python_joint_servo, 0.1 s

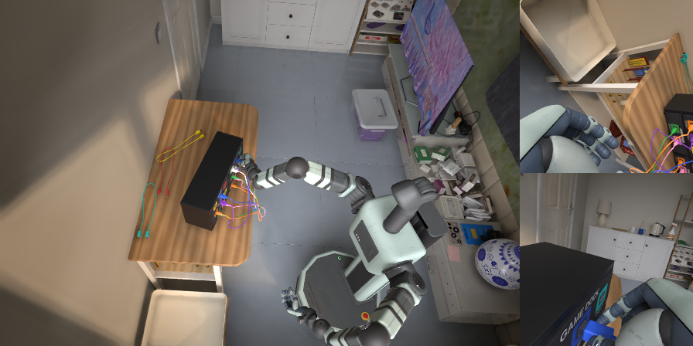R joints 119 22 -14 83 50 1 97, 479 -630 187, 44 -51 -74, -60 -78 18, 2, tips 9 32 103, 13 54 105, 6 38 52, -8 36 47. L joints 121 25 2 115 -49 -2 59, 466 64 188, 3 -100 8, -50 5 86, 24, tips 12 -21 104, 18 -58 106, 3 -57 105, -10 -58 102. Torso joints 713. Base. Camera 766 369 1658, -21 -51 -83, -95 30 5
right.servo_j([2.082, 0.380, -0.250, 1.446, 0.877, 0.020, 1.697])
right.gripper.move(0.002)
right.move_thumb(0.009, 0.032, 0.103)
right.move_index(0.013, 0.054, 0.105)
right.move_middle(0.006, 0.038, 0.052)
right.move_ring(-0.008, 0.036, 0.047)
left.servo_j([2.107, 0.428, 0.031, 2.006, -0.856, -0.027, 1.036])
left.gripper.move(0.024)
left.move_thumb(0.012, -0.021, 0.104)
left.move_index(0.018, -0.058, 0.106)
left.move_middle(0.003, -0.057, 0.105)
left.move_ring(-0.010, -0.058, 0.102)
torso.move(0.713)
base.move(0.000, 0.000, 0.000)

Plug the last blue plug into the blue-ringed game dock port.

right.servo_j([2.082, 0.380, -0.251, 1.449, 0.873, 0.033, 1.699])
right.gripper.move(0.000)
right.move_thumb(0.015, 0.052, 0.095)
right.move_index(0.018, 0.028, 0.094)
left.servo_j([2.106, 0.427, 0.033, 2.002, -0.854, -0.027, 1.040])
left.move_thumb(0.013, -0.021, 0.104)
left.move_middle(0.004, -0.057, 0.105)
